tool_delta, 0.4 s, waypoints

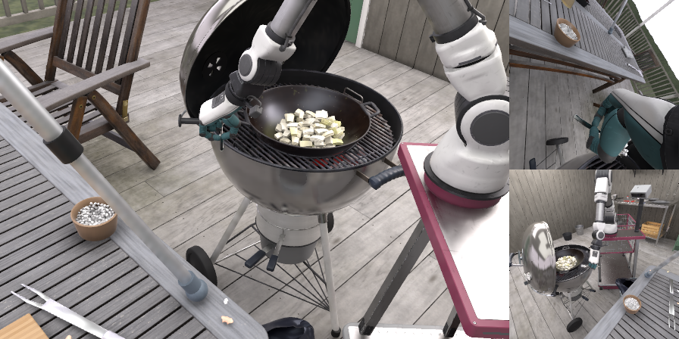R -47 672 1010, 15 95 28, -99 14 5, 0, tips 18 37 106, 20 52 108, 7 44 70, -10 41 61. Camera 1508, 3 60 80, 100 -5 0

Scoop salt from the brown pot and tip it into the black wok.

R432441529505502515500t501504497i500497499m500500499r500500500
